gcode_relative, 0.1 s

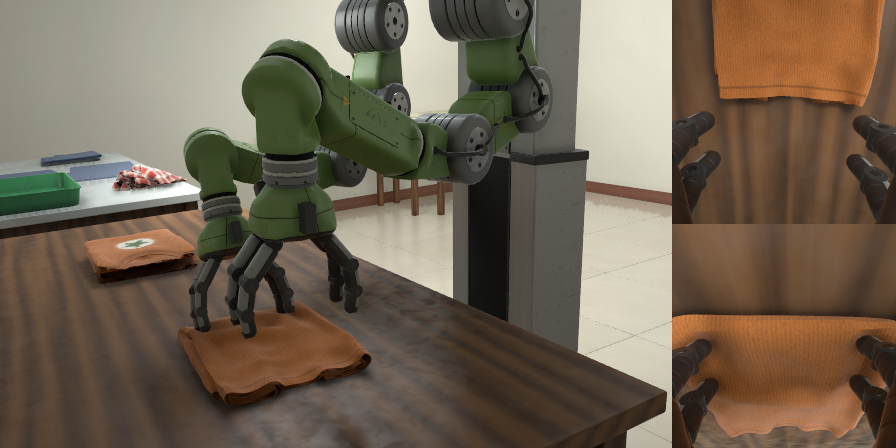R 441 119 809, -6 39 -92, -99 -14 0, 115, tips 19 -65 147, 18 66 146, -18 65 147, -18 -66 147. L 421 342 894, 2 -6 -100, -99 -14 -1, 110, tips 18 63 146, 18 -63 146, -18 -63 146, -18 63 146. Base. Camera 592 994 1156, -32 -92 -24, -94 34 -5

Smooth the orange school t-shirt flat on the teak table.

T1 G91 G1 X0.0 Y0.0 Z0.0 A0.0 B0.0 C0.0 S114.8
T2 G91 G1 X0.0 Y-1.0 Z1.4 A0.0 B0.0 C0.0 S110.3
